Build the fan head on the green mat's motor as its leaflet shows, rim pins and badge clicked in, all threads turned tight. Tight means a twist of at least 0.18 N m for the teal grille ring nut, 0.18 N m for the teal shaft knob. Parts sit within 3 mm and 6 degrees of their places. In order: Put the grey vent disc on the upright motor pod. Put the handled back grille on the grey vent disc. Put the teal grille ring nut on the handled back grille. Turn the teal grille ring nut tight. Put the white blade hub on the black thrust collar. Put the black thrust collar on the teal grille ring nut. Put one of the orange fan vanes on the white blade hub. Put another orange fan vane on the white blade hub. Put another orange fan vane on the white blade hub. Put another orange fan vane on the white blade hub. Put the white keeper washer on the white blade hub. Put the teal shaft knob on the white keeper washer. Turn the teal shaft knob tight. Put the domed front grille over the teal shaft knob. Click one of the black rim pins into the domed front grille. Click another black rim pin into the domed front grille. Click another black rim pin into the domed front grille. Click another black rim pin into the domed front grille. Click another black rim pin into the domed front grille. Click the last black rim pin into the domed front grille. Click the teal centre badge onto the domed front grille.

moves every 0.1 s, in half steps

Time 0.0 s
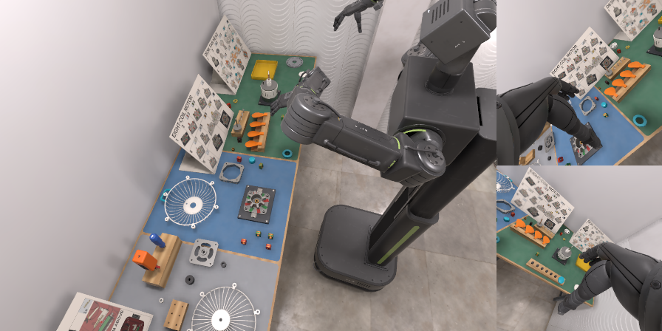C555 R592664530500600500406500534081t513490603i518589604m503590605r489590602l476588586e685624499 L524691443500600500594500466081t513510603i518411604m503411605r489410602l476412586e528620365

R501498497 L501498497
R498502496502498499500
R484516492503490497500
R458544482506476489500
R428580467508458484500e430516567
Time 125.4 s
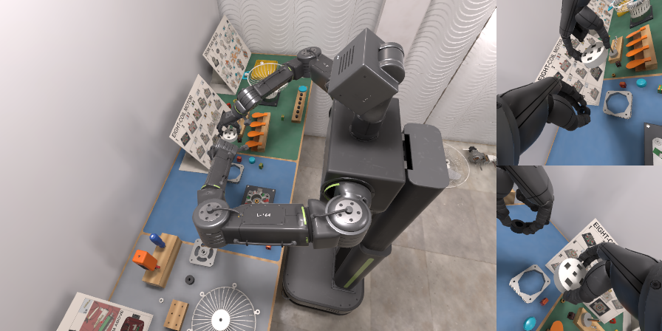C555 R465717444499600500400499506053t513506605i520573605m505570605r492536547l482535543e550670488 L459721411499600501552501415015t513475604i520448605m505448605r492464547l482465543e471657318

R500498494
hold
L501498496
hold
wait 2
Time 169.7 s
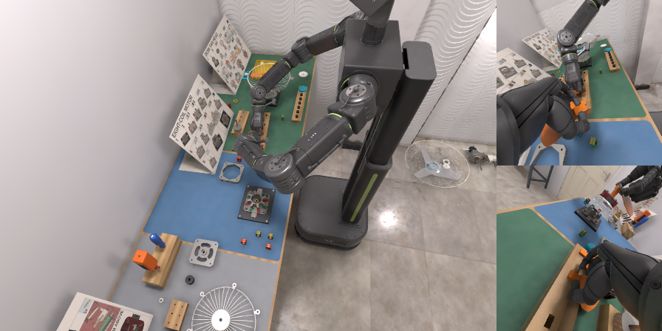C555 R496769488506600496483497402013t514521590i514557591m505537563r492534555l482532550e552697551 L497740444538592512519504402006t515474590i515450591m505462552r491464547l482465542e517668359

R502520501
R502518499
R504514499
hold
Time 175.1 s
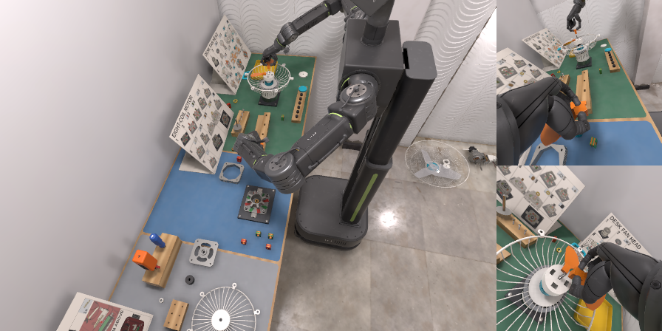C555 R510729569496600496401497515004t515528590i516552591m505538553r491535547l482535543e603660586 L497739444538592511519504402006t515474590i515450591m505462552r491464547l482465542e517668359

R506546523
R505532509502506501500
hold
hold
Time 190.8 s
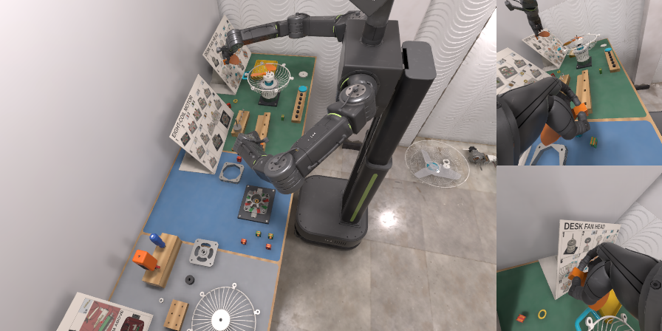C555 R453718570482598496467497594005t515526590i516550592m505538553r492536547l481536543e546673561 L497740444538592511519504402006t515474590i515450591m505462552r491464547l482465542e517668359

Rt501504499i500496498
Rm500500501r500500501l501499500
hold
Rl501499501
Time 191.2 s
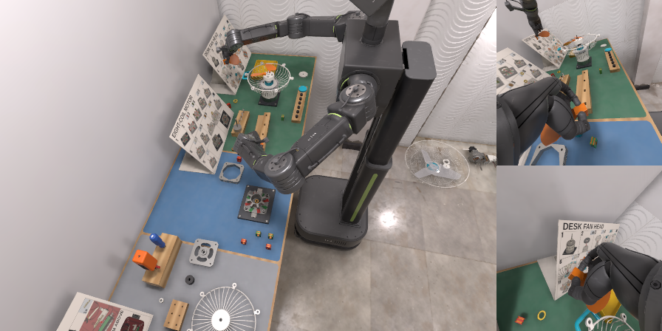C555 R453718570482598497467497594006t515526590i515550592m505538554r492536548l482535543e545673561 L497740444538592511519504402006t515474590i515450591m505462552r491464547l482465542e517668359

B499503497
B497511488
B494522474
B492533461
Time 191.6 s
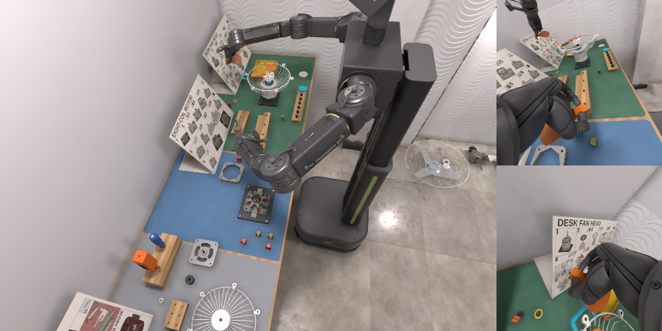C555 R458719572482598497471497596006t515526590i515550592m505538554r492536548l482534544e550673558 L497740445538592510515504401006t515474590i515450591m505462552r491464547l482465542e513668358

B490543450
B488552440
R500498496 B487558433
B487560430
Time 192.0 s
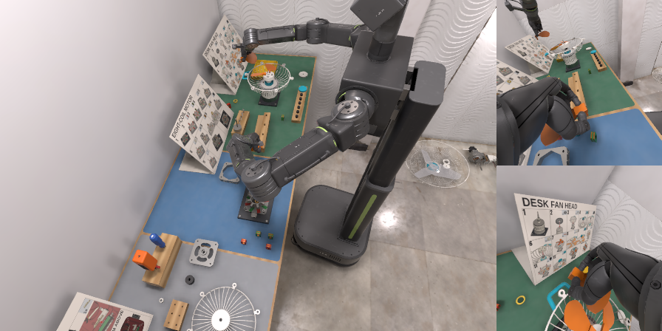C555 R480718572482598501488497599006t515526590i515550592m505538554r492536548l482534544e567673544 L496739440540592503498504400006t515474590i515450591m505462552r491464547l482465542e497668353

B487561429
B487560431
B488556435
B489549442
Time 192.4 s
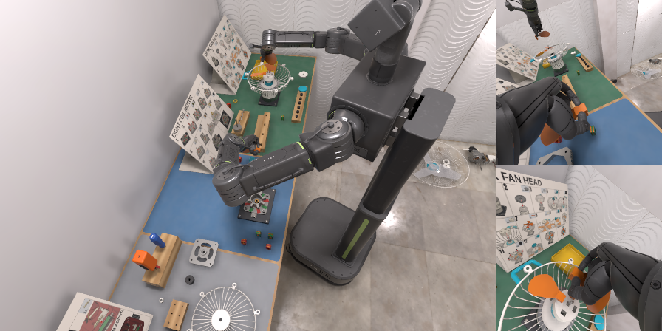C555 R505718569482598505508497600006t515526590i515550592m505538554r492536548l482534544e585673523 L493739436539592495478504403006t515474590i515450591m505462552r491464547l482465542e477668351

B490541452
B492531464
B495520477
hold
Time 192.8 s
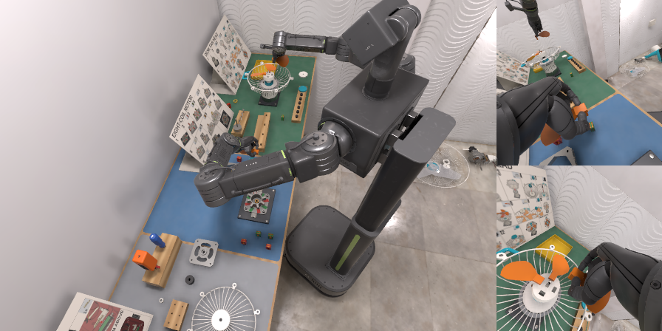C555 R518718564483598507520497598006t515526590i515550592m505538554r492536548l482534544e593673510 L492740434539592491467505406006t515474590i515450591m505462552r491464547l482465542e465668352

hold
hold
hold
hold
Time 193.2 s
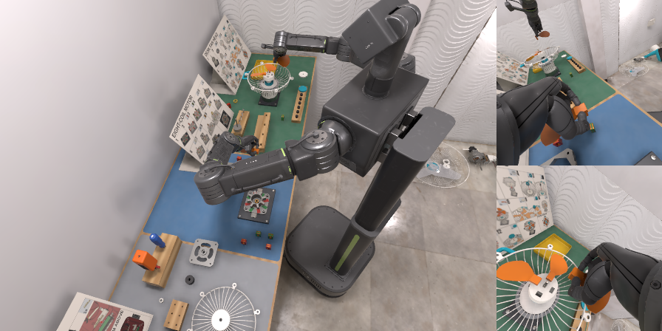C555 R519719566483598506520497598006t515526590i515550592m505538554r492536548l482534544e593673510 L492740435538592490466504406006t515474590i515450591m505462552r491464547l482465542e465668351

hold
hold
hold
hold
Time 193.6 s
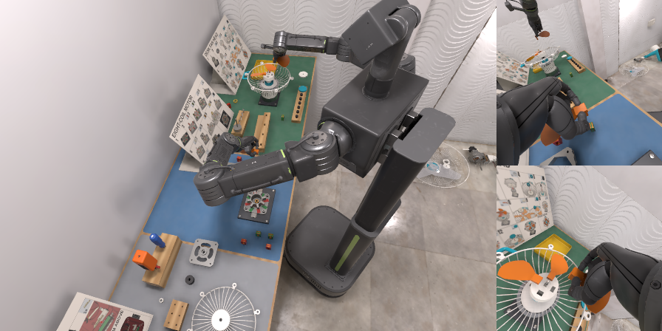C555 R518718565483598507520497598006t515526590i515550592m505538554r492536548l482534544e593673510 L492740435539592491466504406006t515474590i515450591m505462552r491464547l482465542e465668351

hold
hold
hold
R498518496
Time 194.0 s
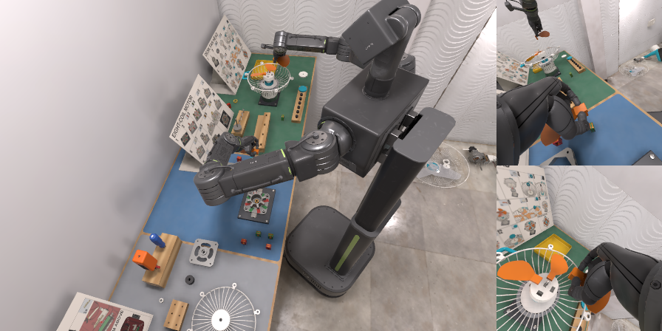C555 R518718565483598506520497598006t515526590i515550592m505538554r492536548l482534544e593673510 L492740435539592490466504406006t515474590i515450591m505462552r491464547l482465542e465668351

R496540496499500501500
R491562495497500500500
R489572495496500502500
R490568493t500505498m500500501r500500501
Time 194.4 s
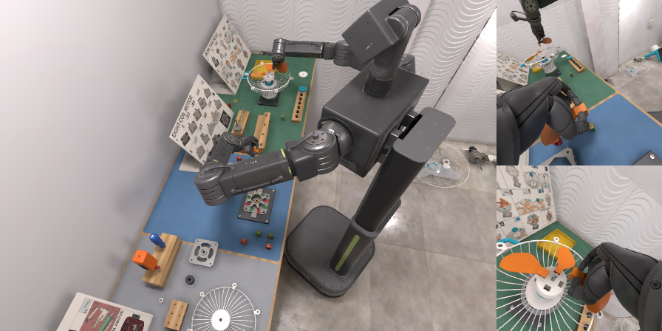C555 R516729564483598504520499598006t515526590i515550592m505538554r492536548l482534544e590677508 L492740435539592490466504406006t515474590i515450591m505462552r491464547l482465542e465668351

R493556493t500506498i501495498r499500500
R497534494t500507497i501494497m500500499l500500499
Rt500504498i500496498m500500499r500500499
Ri501496498
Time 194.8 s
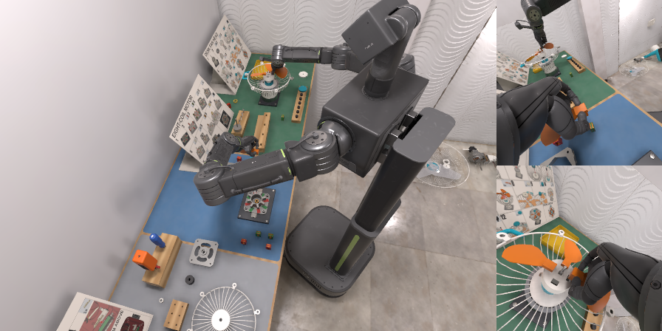C555 R516735564483598504520499598005t515526590i515550592m505538554r491536548l482534543e587680506 L492740435539592491466504406006t515474590i515450591m505462552r491464547l482465542e465668351

Rm500500501l500500501
Rr500500501l500500501
hold
R501500499499500499500
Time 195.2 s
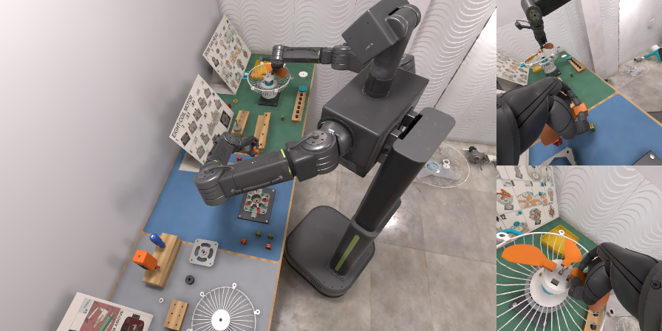C555 R516735564483598504520499598006t515526590i515550592m505538555r492536549l482534544e587680506 L492740435539592490466504406006t515474590i515450591m505462552r491464547l482465542e465668351

R500500497494500494500
R500502497491500492500
R500502497490500490500
R500506497
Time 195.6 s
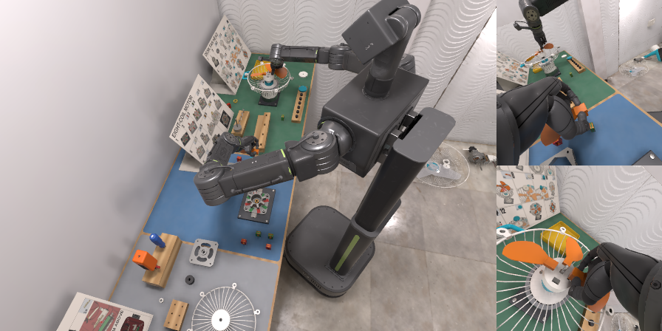C555 R515735564486599500520503598006t515526590i515550592m505538555r492536549l482534544e584679505 L492740435539592490466504406006t515474590i515450591m505462552r491464547l482465542e465668351

R501508499496500496500
R503510497
R504510498
R503512497
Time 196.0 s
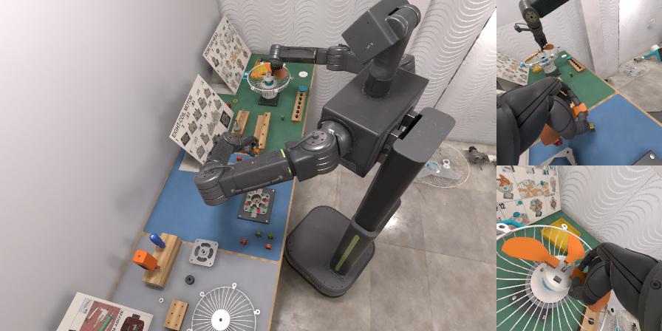C555 R515738564488599498520504598006t515526590i515550592m505538555r492536549l482534544e582679504 L492740435539592491466504406006t515474590i515450591m505462552r491464547l482465542e465668351

R503512497
R503512497
R503510497
R503508497
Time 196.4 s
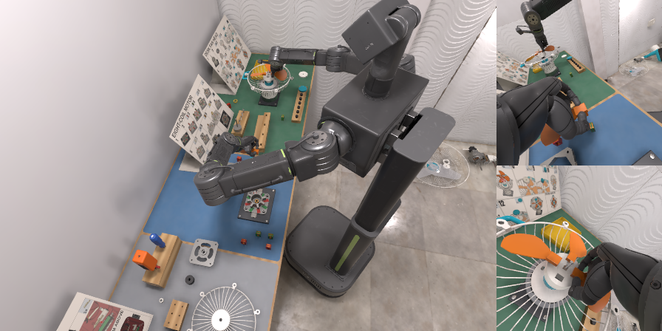C555 R515740563488599498520504598006t515526590i515550592m505538555r492536549l482534544e581680503 L492740435539592491466504406006t515474590i515450591m505462552r491464547l482465542e465668351

hold
hold
Rt501505499i500495498
Rt501506498i501494497m500500499r500500499l500500499
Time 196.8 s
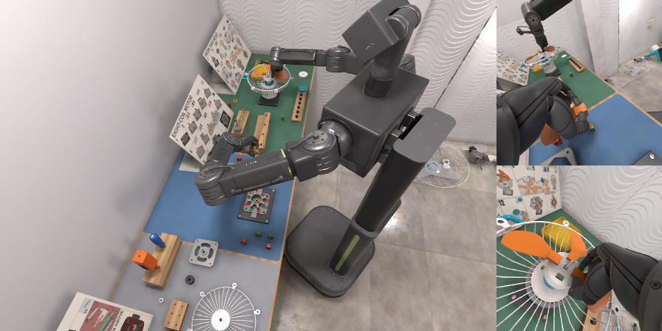C555 R515740563488599498520504598006t515526590i515550591m505538555r492536549l482534544e581680503 L492739435539592491466504406006t515474590i515450591m505462552r491464547l482465542e465668351

Rt501507498i501493497
Rt501508497l500501499
Ri501492497m500500499r500501499
hold
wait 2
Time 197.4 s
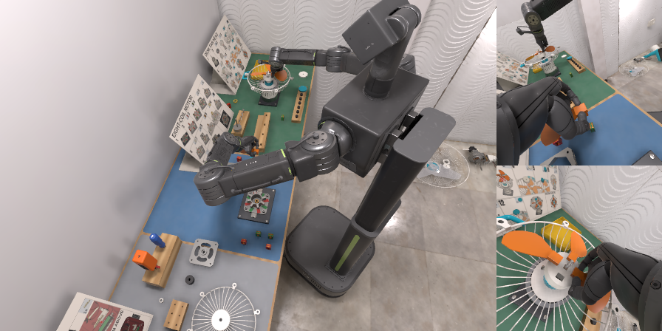C555 R515740563488599498520504598005t515526590i515550592m505538553r492536547l481535543e581680503 L492739435539592491466504406006t515474590i515450591m505462552r491464547l482465542e465668351

hold
Rt501506498i501495498
R501498499t500502499i500498499
Rt500499500i500501500 Lt500492496i502508497
Rt500498500i500501500
Rt500498500i500502500
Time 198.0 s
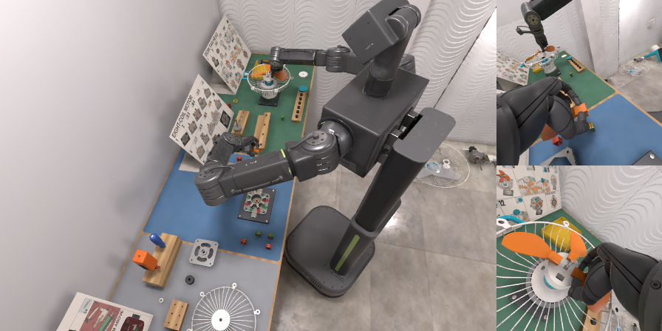C555 R515740563488599498520504598007t515525590i515551592m505538553r492536547l481535543e581680503 L492740435539592491466504406006t514474590i516450592m505462552r491464547l482465542e465668351

Rt500497500i500503500
Rt500496500i500504500
Rt500498500i499504500
Rt500501500
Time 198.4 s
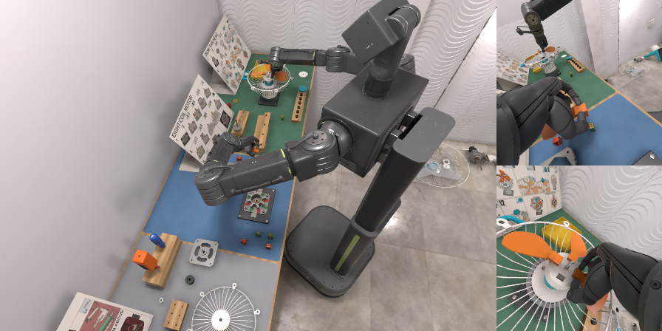C555 R515740563488599498520504598013t515521590i514555591m505538553r492536547l481535543e581680503 L492740435539592491466504406005t514474590i517450592m505462552r491464547l482465542e465668351

Rt500501500
Rt500501500
hold
R504496498
R504484498
R503466497i500499500
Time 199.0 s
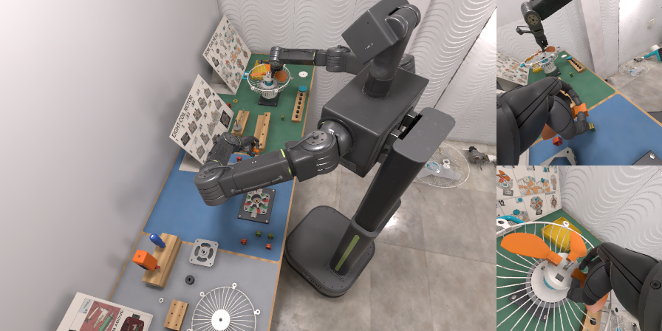C555 R515739563488599498520504598012t515522590i514556591m505538553r492536547l481535543e582680503 L492740435539592491466504406005t514474590i517450592m505462552r491464547l482465542e465668351

R503442497i500501500m500499503r500499502l500499502
R503428497m500499506
R503430497i500501500m500499506r500498505l501498504
R503442500m500500505r500500504l500500503 Lt502492496i500508495
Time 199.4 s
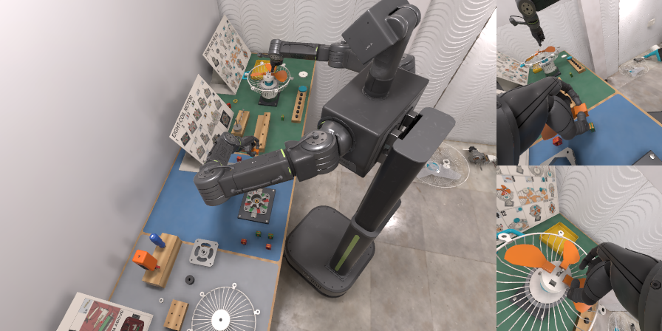C555 R515729563488599498520504598012t515522590i514556591m505536558r492535550l481534545e584677506 L492739435539592491466504406005t514474590i517450592m505462552r491464547l482465542e465668351

R501464499m500500504l500500503
Rr500500502l500500502
hold
Rr500500501
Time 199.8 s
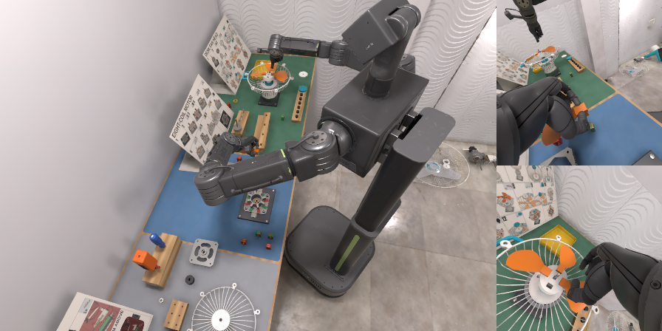C555 R515725563488599498520504598012t515522590i514556591m505536562r492535553l482534548e585675507 L492740435539592490466504406006t515474590i515450592m505462552r491464547l482465542e465668351

Rr500500501l500500501
hold
hold
R504500498r500499502l501499501
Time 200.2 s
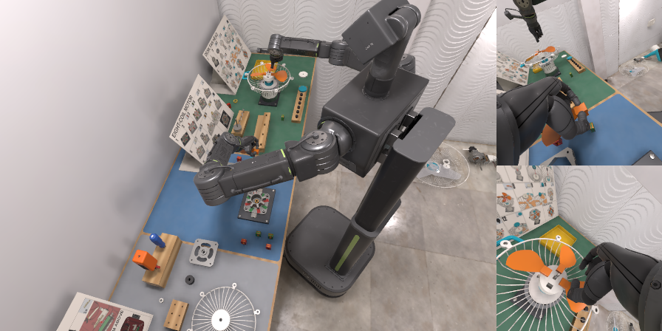C555 R515725563488599498520504598012t515522590i514556591m505536562r492535554l481534549e585675507 L492740435539592490466504406006t515474590i515450592m505462552r491464547l482465542e465668351

hold
Rr500499501
R504498498
hold
hold
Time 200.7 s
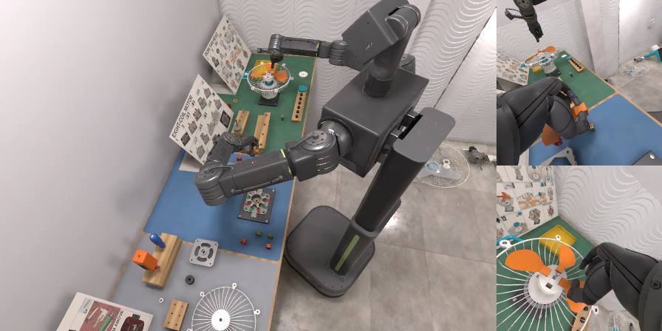C555 R515725563488599498520504598012t515522590i514556591m505536562r492534555l482533550e585675507 L492740435539592491466504406006t515474590i515450591m505462552r491464547l482465542e465668351

hold
Rt500500501i500501502m500500501
Rt500494508i500509510m499501512
Rt500482514i501521514m499510530
Rt500474512i504528510m499535540
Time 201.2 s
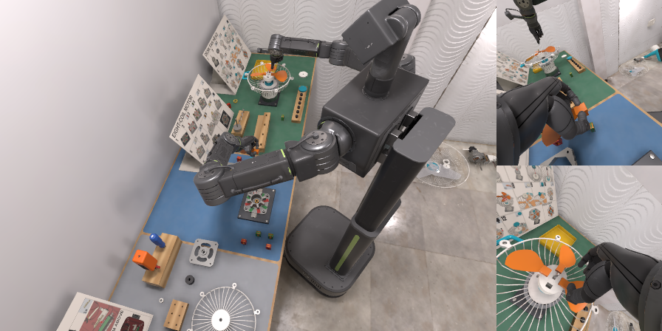C555 R515725563488599498520504598031t515512601i514571604m504539582r492534555l482533550e585675507 L492740435539592490466504406006t515474590i515450591m505462552r491464547l482465542e465668351

Rt499473506i505521504m501547531
Rt498483500i504512499m501543515
Ri503505499m501525502
Rt499497499m500511499
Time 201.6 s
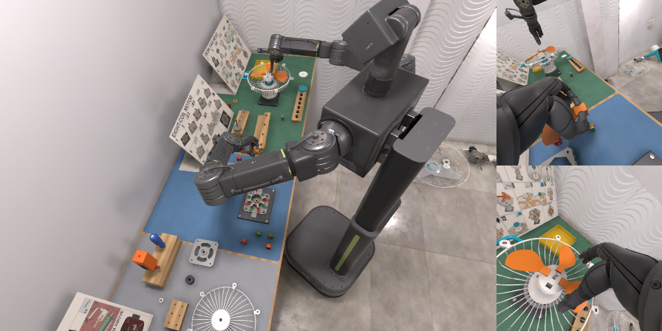C555 R515725563488599498520504598081t513490604i520589604m505587606r492534555l482533550e585675507 L492740435539592491466504406006t515474590i515450591m505462552r491464547l482465542e465668351

hold
Rt500502500i500499500m500499500
R508498497501496499500t500509501i500494501m500493500
R517498497501490499500i500493501m500489500
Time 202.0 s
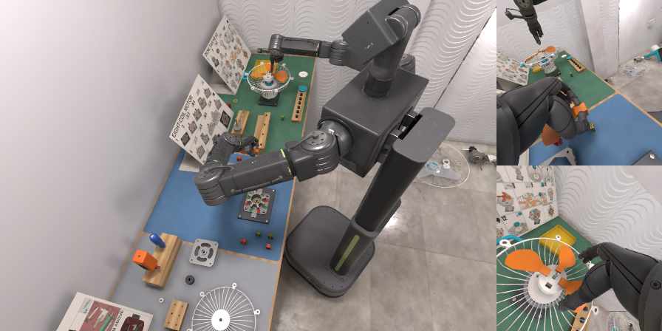C555 R516725563489599498519504598078t513495604i520586605m505585605r492534555l482533550e585675507 L492740435539592491466504406005t515474590i515450591m505462552r491464547l482465542e465668351

R530498495501478499500t499508501i500493501m500495500
R542498493501468499500i500494500m500495500
R554500493501460499500i500499500m500499500
R559498490500456497500t500507500i500498500m500496500r500500499l500500499
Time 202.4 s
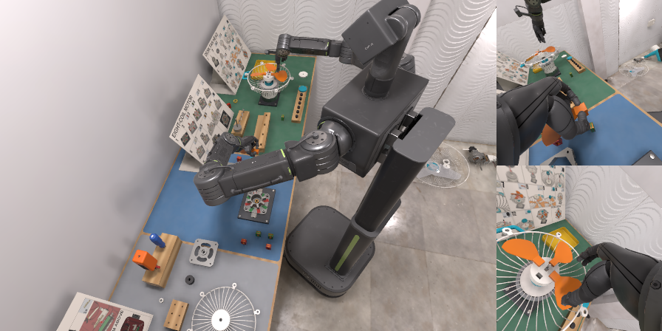C555 R523725562490599498500502600067t512500605i520580605m505579605r492534555l482533550e596677510 L492740435539592491466504406005t515474590i515450591m505462552r491464547l482465542e465668351

R562500490500454497500t500501500i500498500m500498500r499500500l500501500e589492516
R559498490500454497500t500504500i500496500m500497500
R561502489501452499500t500497500i500499500m500500501r500500501l500500501
R562504490503452497500t500498500m500501500
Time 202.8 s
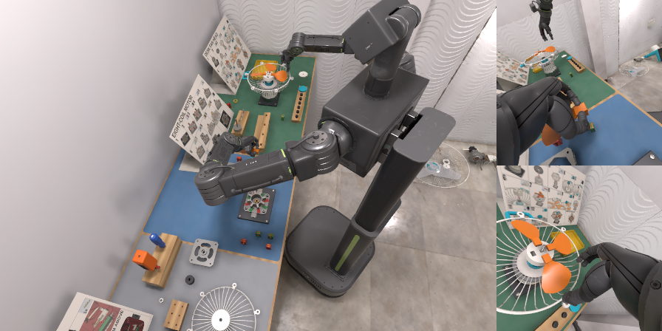C555 R533725561493600496473502596062t512503605i520577605m505577605r491534556l482533550e612675512 L492740435539592491466504406005t515474590i515450591m505462552r491464547l482465542e465668351

R562504490503452497500m500501500
R561508492501454499500
R559510490501454499500
R561512492501454499500
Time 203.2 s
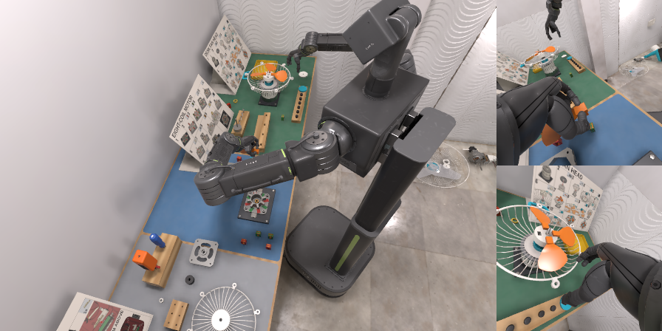C555 R543727560495600497448500585064t512501605i520578605m505578605r492534556l482533551e626673512 L492739435539592490466504406005t515474590i515450591m505462552r491464547l482465542e465668351

R561514492503452497500
R561518489501452499500
R559520490501452499500
R562524490501454499500
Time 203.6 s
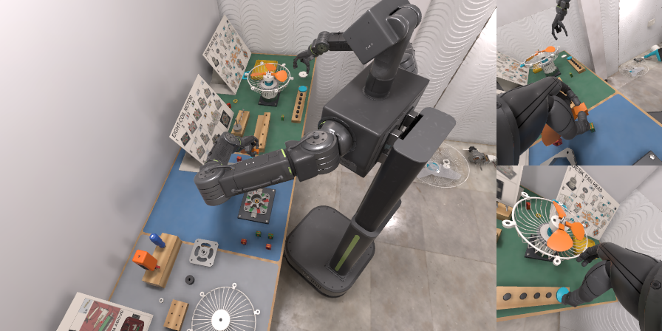C555 R552730558498600497428500569064t512501605i520578605m505578605r492534556l482533551e636671510 L492739435539592490466504406005t515474590i515450591m505462552r491464547l482465542e465668351

R561526492503454500500
R561530492503454500500
R559530490503454500500
R559532490504452498500
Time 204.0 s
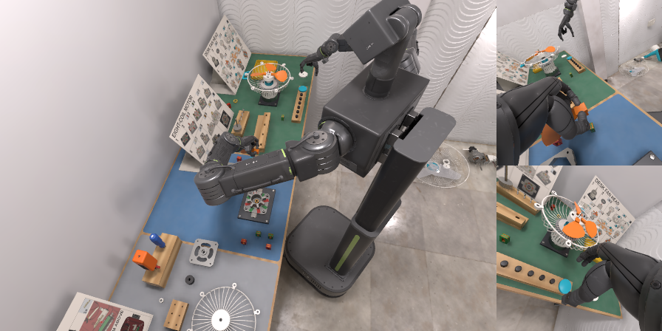C555 R563735557499600498410500544064t512501605i520578605m505578605r492534556l482533551e643669508 L492739435539592490466504406005t515474590i515450591m505462552r491464547l482465542e465668351

R559530490504454498500
R555528489504456498500
R548524490503464500500
R535518492503472500500
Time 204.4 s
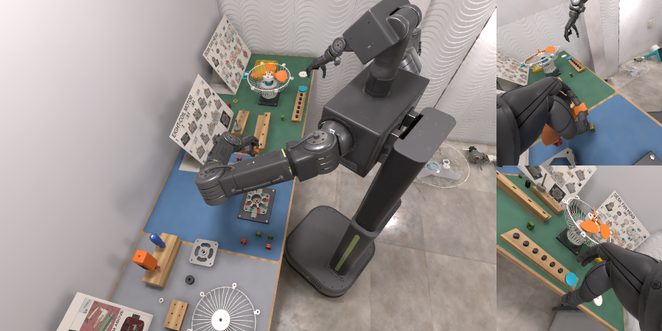C555 R572740556499600500402499522064t512501605i520578605m505578605r492534556l482533551e646669506 L492739435539592490466504406005t515474590i515450591m505462552r491464547l482465542e465668351

R521512495500482500500
R511504497500490500500
R503500497
hold
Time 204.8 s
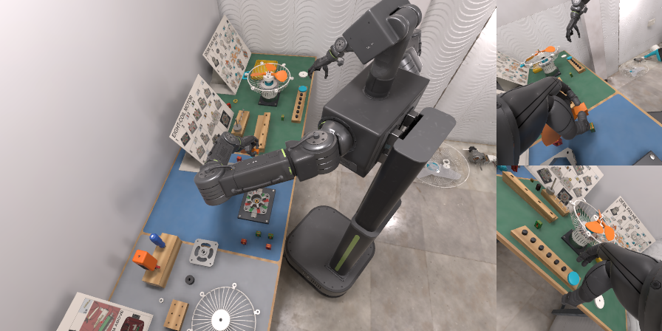C555 R574742556499600500401499515064t512501605i520578605m505578605r492534556l482533551e647670506 L492739435539592490466504406005t515474590i515450591m505462552r491464547l482465542e465668352

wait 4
R500498497
hold
hold
B500499500
Lt500492497 B502494502
B505486505
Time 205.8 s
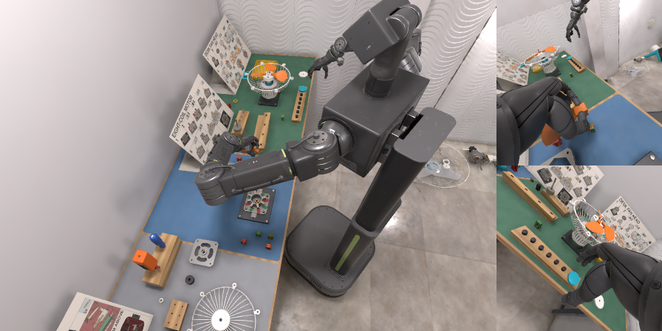C555 R574741556499600500401499515064t512501605i520578605m505578605r492534556l482533551e647670507 L492739435539592491467505406005t515474590i515450591m505462552r491464547l482465542e466668352

B508476508
B511466510
R506504506 B514458513
B516452515
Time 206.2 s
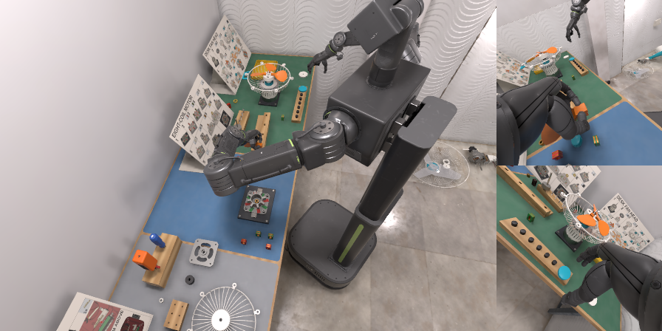C555 R575741568499600500401499512064t512501605i520578605m505578605r492534556l482533551e649670521 L497740445539592492469505405005t514474590i515450591m505462552r491464547l482465542e473668362

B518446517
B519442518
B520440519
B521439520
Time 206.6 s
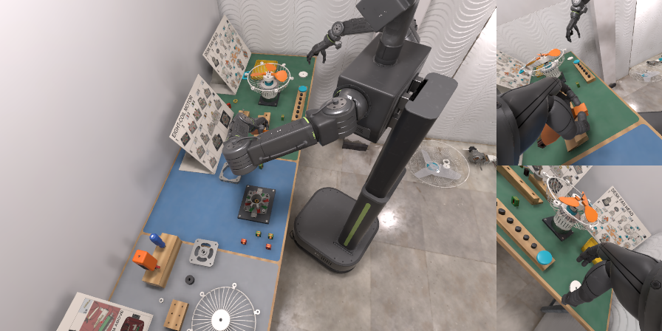C555 R576742591499600500400499507064t512501605i520578605m505578605r492534556l482533551e653670548 L505739464539592494475504403006t514474590i515450591m505462552r491464547l482465542e486668379

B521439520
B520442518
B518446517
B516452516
